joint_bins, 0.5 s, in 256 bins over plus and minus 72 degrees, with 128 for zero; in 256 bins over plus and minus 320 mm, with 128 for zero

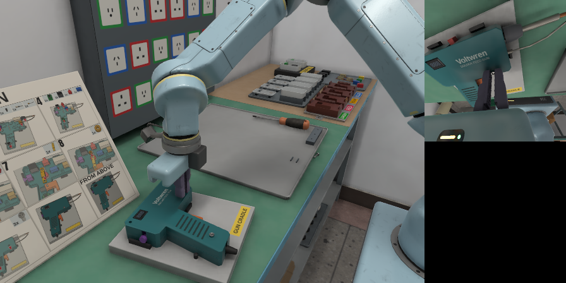R joints 14 43 53 110 -61 59 -140, 502 182 65, 0 0 -100, 11 -99 0, 7. Torso joints 411. Base. Camera 199 555 414, 48 -75 -46, -84 -55 1

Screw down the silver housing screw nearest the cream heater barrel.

114 118 105 129 152 114 219 0 128 128 128 128
